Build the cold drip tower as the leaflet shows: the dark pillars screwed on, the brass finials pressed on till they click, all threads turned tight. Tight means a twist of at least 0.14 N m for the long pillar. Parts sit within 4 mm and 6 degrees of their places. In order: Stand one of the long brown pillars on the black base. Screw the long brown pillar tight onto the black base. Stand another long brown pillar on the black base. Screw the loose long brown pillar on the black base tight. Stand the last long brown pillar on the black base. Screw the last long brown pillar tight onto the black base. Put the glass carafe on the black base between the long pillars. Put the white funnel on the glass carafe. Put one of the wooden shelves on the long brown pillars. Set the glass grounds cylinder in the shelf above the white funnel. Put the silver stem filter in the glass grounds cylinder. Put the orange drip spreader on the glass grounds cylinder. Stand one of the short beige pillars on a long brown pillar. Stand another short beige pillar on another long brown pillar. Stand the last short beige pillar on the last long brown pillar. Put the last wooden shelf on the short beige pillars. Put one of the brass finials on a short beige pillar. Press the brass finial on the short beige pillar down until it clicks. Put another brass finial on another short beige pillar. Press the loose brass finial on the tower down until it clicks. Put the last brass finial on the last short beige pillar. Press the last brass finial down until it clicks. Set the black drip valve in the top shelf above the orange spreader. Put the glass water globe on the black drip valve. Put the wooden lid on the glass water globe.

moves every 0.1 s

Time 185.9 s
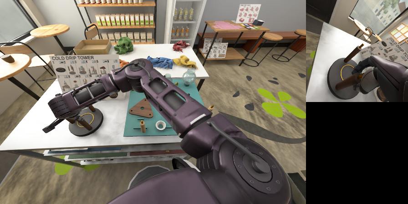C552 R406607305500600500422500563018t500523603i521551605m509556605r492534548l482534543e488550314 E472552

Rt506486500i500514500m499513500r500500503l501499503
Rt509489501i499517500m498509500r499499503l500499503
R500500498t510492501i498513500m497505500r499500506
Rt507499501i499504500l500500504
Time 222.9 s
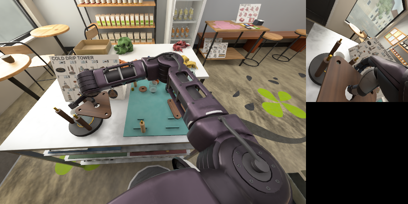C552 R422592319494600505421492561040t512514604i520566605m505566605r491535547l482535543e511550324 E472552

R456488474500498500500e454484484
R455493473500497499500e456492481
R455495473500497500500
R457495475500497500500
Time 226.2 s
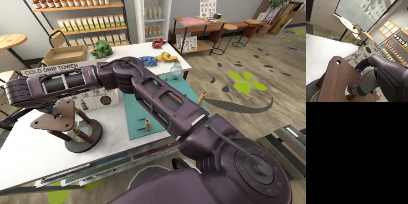C552 R393588302494600504417493556040t512514604i520566605m505566605r491535547l482535543e480545308 E472552

hold
hold
hold
hold
hold
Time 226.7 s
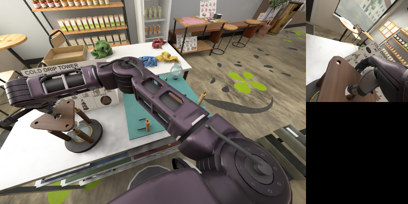C552 R393588302494600504417493556040t512514604i520566605m505566605r491535547l482535543e480545308 E472552

hold
hold
R501506499500500499500
R502512499499500498500
R502515499
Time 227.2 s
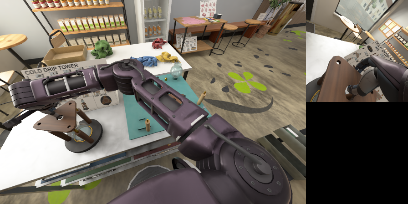C552 R393591302496600503417495556040t512514604i520566605m505566605r491535547l482535543e480547308 E472552

R501516499
R501514499
R501511499
R500511499
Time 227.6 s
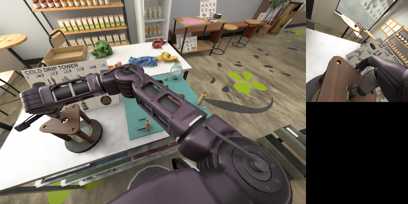C552 R394597302496600503417495556040t512514604i520566605m505566605r491535547l482535543e480551308 E472552

R500513499
R500512498
R500509499
R501504499
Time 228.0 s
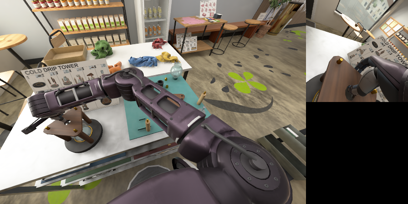C552 R394602302496600503417495556040t512514604i520566605m505566605r491535547l482535543e480554307 E472552

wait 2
R500500499
Rt501512499i500495500m500494499r500501500
Rt500504500i500498500m500498500
R500499499t500499500i500501500m500501500r500499500
Rt500497500i500503500m500503500r500499500
Rt500495500i500505500m500505500
Rt500493500i500506500m500507500r500500503l500500501
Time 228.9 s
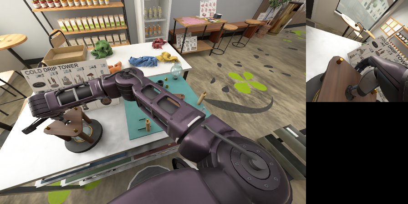C552 R394602302496600503417495556046t512510605i520569606m505569605r492534547l482535543e480554307 E472552

R500498499t500495500i500504500m500504500r500499503l500499504
R500493499r500499506
R501488500l500499502
R505481503l501499503e505486505
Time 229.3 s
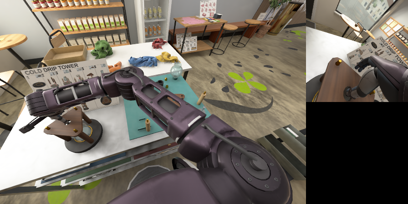C552 R394600302496600503417495556055t512506605i520573606m505573605r492533553l482534547e480553308 E472552

R509477507t500494500i500506500m500506500r500500502
R519483516t500491500i500509500m500509500
R528491525r500500501l500500501
R535497532499501499500l500500501
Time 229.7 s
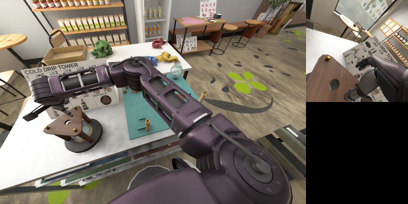C552 R401592310496600503417495556070t512498605i520581606m505581605r492533555l482533549e488548314 E472552

R539502535e539500522
R539506535e542501520
R539508535e541504517
R539509535500501499500e540504514
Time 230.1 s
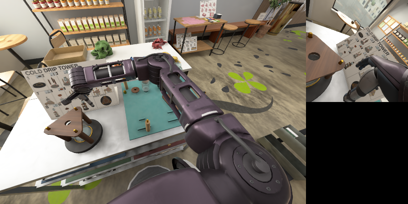C552 R418595325497600502418496557072t512496605i520582606m505582605r492533555l482533550e506549323 E472552

R539509535
R538508535499501499500
R538509535
R538508535
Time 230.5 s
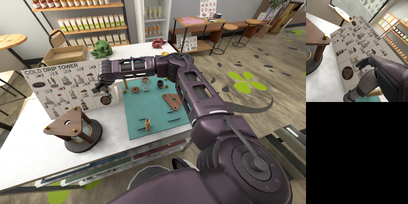C552 R435599341498600501418497558072t512496605i520582606m505582605r492533555l482533550e523551326 E472552

R539509535500501499500e532501502
R539509535
R538508535
R538508535500501499500
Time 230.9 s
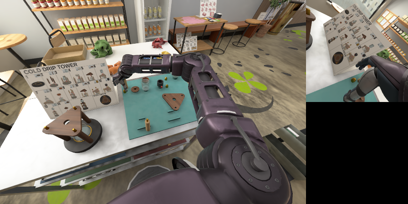C552 R452601357498600501419498558072t512496605i520582606m505582605r492533555l482533550e536552326 E472552

R538509535
R538509535
R538509535500501500500e514503498
R536508533
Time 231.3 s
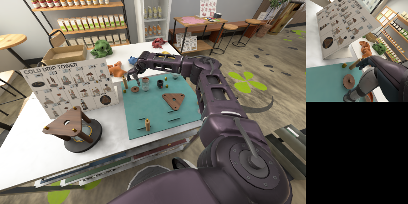C552 R468606373499600500420499559072t512496605i520582606m505582605r492533555l482533550e545554325 E472552

R533507530500501499500
R527506524
R519504517
R512502510
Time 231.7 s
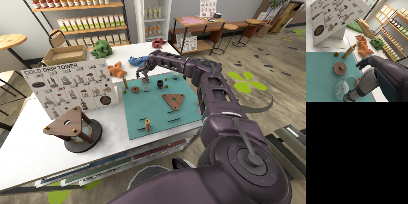C552 R480610385500600500420500560072t512496605i520582606m505582605r492533555l482533550e546557325 E472552

R507500505
R503500502
hold
hold
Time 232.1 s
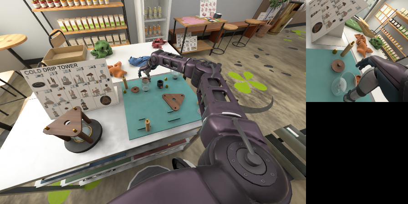C552 R482610387500600500420500560072t512496605i520582606m505582605r492533555l482533550e546558325 E472552

R499499498
hold
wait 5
R499499498
hold
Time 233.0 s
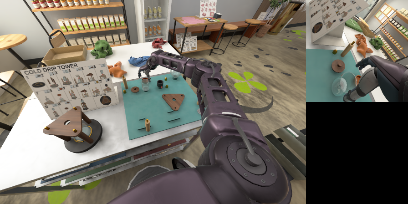C552 R482610386500600500420500560072t512496605i520582606m505582605r492533555l482533550e546558325 E472552

R499498499
hold
hold
R500505498
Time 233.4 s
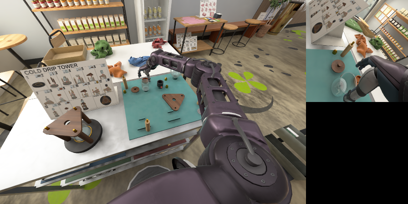C552 R482610386500600500420500560072t512496605i520582606m505582605r492533555l482533550e546558325 E472552

R500511498
R501517498
R500520499t500505500i500495500m500494500
R500517499t500511500i500489500m500488500
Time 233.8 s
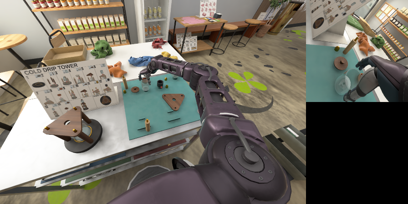C552 R482618386500600500420500560068t512499605i520579606m505579605r492533555l482533550e545561324 E472552

R500511499t500511500i500489500m500488500
R500505498t500510500i500491500m500495500
R499501498t500497500i500496500m500499500
Rt500501500i500500499m500498500
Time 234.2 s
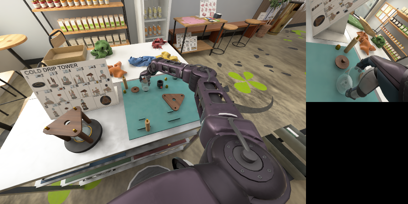C552 R482620386500600500420500560055t512504605i520571606m505572605r492533555l482533550e545563324 E472552

Rt501508500i500498500m500495500r500501499l500500499
Rt501516499i500496500m500493499r500500498l501500498
R500499499t501517499i499494500m500493499r500500497
Ri499492500m500492499l501500498
Ri499491499m500491498r500500498l500500498
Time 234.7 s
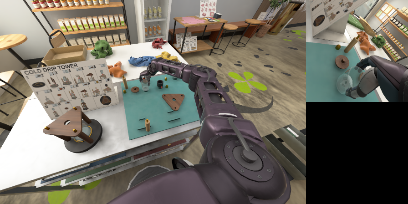C552 R482620386500600500420500560052t513506605i520570606m505571605r492533552l483533547e544563324 E472552

R500498499r500500498l500500498
R500492499i500492499r500500498l500500498
R499485498
R496475495t500516499m500492499r500500498l500501498e503486502
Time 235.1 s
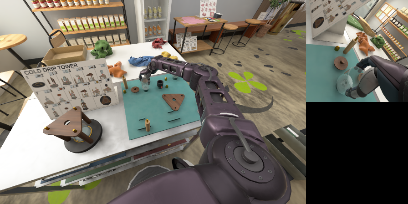C552 R482616386500600500420500560051t513506605i520569605m505570605r492533550l482533545e545562324 E472552

R492469491e504481502
R484472481500499500500
R475478472500498500500i499493500r500501499l500501499
R468481465499498500500
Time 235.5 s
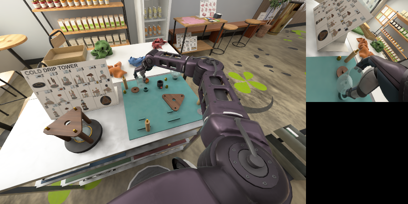C552 R474606377500600500419500559051t512506605i520570605m505570605r492534549l482534544e547555325 E472552

R464482461499498500500
R463483460500498500500
R464482461500498500500t501516499r500501499l500501499e486488503
R464483460500497500500e482488503
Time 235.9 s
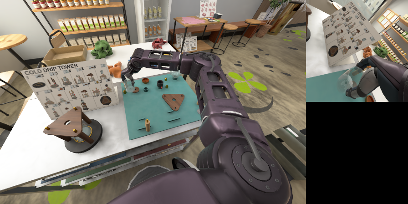C552 R459598361500600500417500557051t512506605i520570606m505570605r492535548l482535543e542551326 E472552

R464483460500497500500e478490503
R463482460e476490502
R463482460500498500500r499501499e474489501
R463483460500497500500e470490500
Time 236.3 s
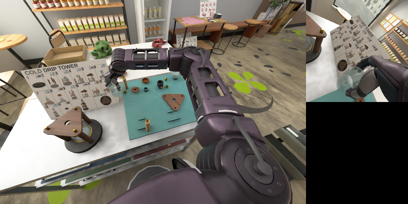C552 R443591344500600500416500554051t512506605i520570606m505570605r492536547l482535543e532546327 E472552

R464483460500497500500e468488498
R464482460
R464482460500498500500
R464483461500497501500
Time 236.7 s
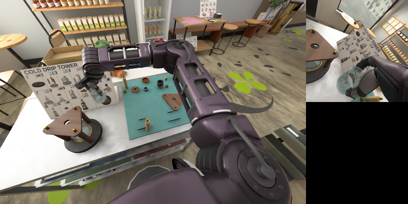C552 R428583327500600500414500551051t512506605i520570606m505570605r491536547l482535543e517540325 E472552

R464483461500497501500
R464484460500498500500
R464485460500498500500e459486483
R464487460500498500500
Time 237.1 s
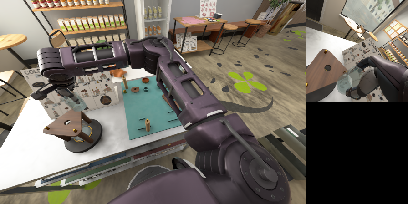C552 R412577310500600500412500548051t512506605i520570606m505570605r491536547l482535543e500536319 E472552

R467491463500498500500
R474494470500498501500
R481495478
R488497486e487494490
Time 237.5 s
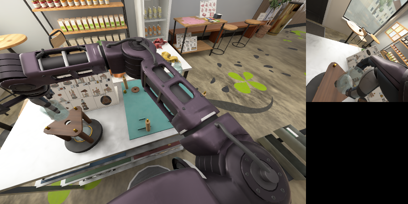C552 R402575299499600500411500546051t512506605i520570606m505570605r491536547l482535543e488534312 E472552

R494498492500499500500e492492493
R498498496
R500499498
hold
hold
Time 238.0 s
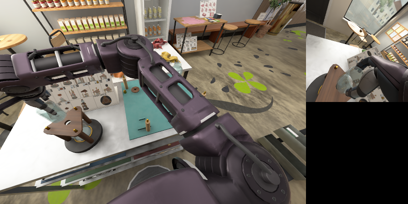C552 R401575297500600500411500545051t512506605i520570606m505570605r491536547l482535543e486533310 E472552

hold
R500499499
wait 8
R501500499
hold
hold
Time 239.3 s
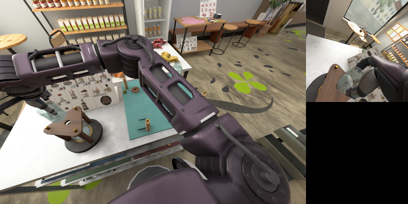C552 R401575297500600500411500545051t512506605i520570606m505570605r491536547l482535543e486533310 E472552

R500499499
hold
R500500499
R500505499
R500511499
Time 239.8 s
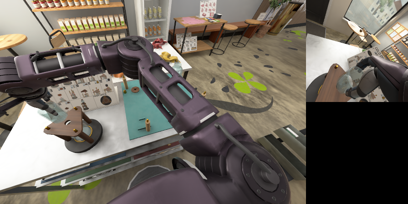C552 R401577298500600500411500545051t512506605i520570606m505570605r491536547l482535543e486533310 E472552

R500515499501501500500
R500517499
R500514499500500501500
R500510499
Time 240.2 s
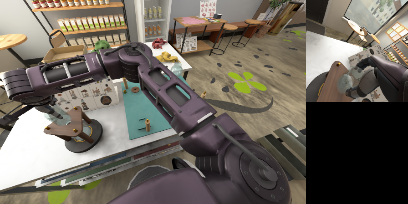C552 R401583298499600500411499546051t512506605i520570606m505570605r491536547l482535543e486537311 E472552

R500509499
R500510499
R500510499
R500508499
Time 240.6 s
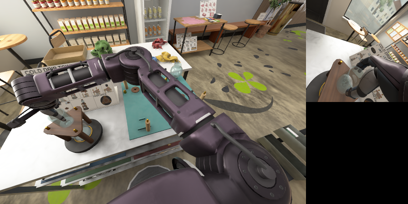C552 R401588298499600500411499546051t512506605i520570606m505570605r491536547l482535543e486540311 E472552

hold
hold
R501500498
hold
R500500499
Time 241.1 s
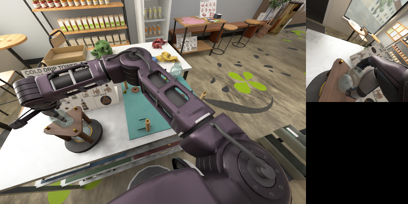C552 R400588298499600500411499546051t512506605i520570606m505570605r491536547l482535543e486541311 E472552

hold
Rt501512499i499494499m500494499
Rt501504500i500498500m500498500
R500499499t500499500i500501500m500501500
Rt500497500i500504500m500503500
Rt500495500i500505500m500505500
Rt500490500i500512500m500512500r500499503l500499503
R500498499t500493500i500509500m500510500
